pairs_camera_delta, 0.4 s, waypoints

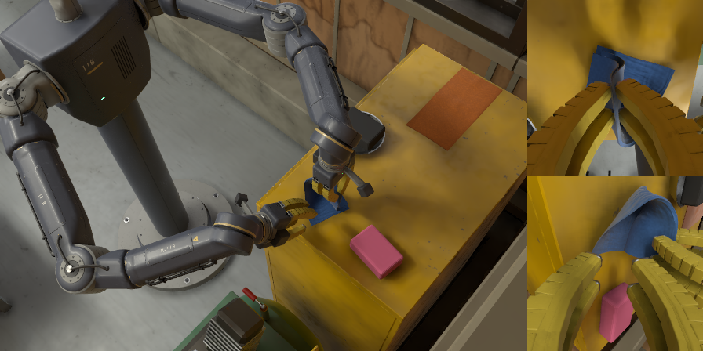R 94 97 1287, 65 -9 76, 47 -73 -49, 29. L 164 39 1314, 8 49 87, -66 68 -32, 2. Camera 1237, -7 -50 -87

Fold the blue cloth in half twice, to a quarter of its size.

R: position x=-47 y=+20 z=-82 rotation rx=-3.5 ry=-5.1 rz=+2.6 grip=+17 | L: position x=-7 y=+9 z=+2 rotation rx=+8.2 ry=+9.7 rz=+0.8 grip=-1
